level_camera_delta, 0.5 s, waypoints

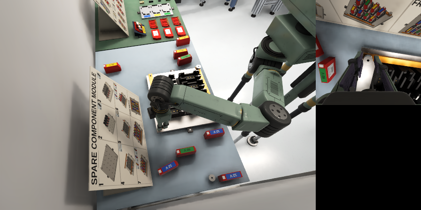R 1 668 289, 0 100 1, -34 -1 94, 30. Base. Camera 1596, -1 87 49, 100 2 0

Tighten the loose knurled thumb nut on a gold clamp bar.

R500501500501371500500
